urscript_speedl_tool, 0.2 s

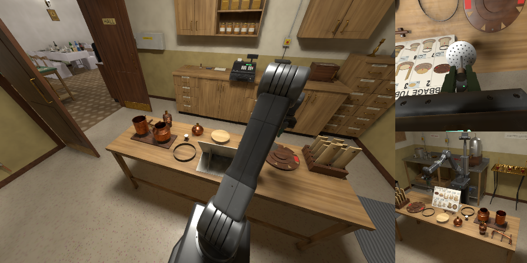R 461 508 586, 0 100 0, 95 0 -32, 17. Base. Camera 841, 0 64 77, 100 0 0

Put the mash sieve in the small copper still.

speedl(in_tool([-0.002, 0.001, -0.001, 0.00, 0.00, 0.00]), a=5)
rq_move(255)
set_base([0.026, 0.177, 0.00])
